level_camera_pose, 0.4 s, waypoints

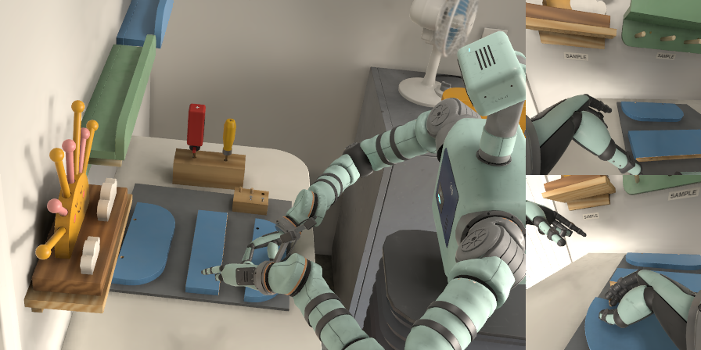R 112 1127 1213, -6 64 -76, -100 -2 7, 15, tips 12 24 105, 20 54 105, 6 51 104. L 41 1029 1119, -18 64 75, 97 0 23, 61, tips 13 11 103, 13 -89 104, 5 -36 62. Base. Camera 1174, 6 57 82, 99 -11 0
R528782553494564424400498507015t500500500i500500500m500500500 L510757530482564575597500523061t500500500i500500500m500500500 B500500500

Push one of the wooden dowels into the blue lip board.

R528779553494566425400500507017i500501500m498505503 L510758530483564575597500523061t499500500i500499500
